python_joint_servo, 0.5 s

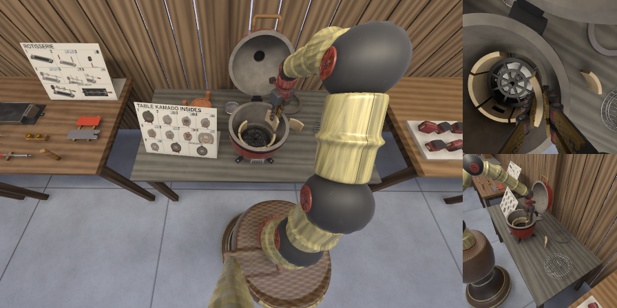R joints 7 16 23 94 0 46 148, 595 -66 226, 0 0 -100, 43 -90 0, 11. Torso joints 189. Base. Camera 41 187 940, 45 -3 -89, -6 -100 0
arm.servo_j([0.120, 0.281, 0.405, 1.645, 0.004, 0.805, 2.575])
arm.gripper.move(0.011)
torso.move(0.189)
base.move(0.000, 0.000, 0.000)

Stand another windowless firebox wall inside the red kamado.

arm.servo_j([0.122, 0.352, 0.465, 1.640, 0.005, 0.679, 2.579])
arm.gripper.move(0.000)
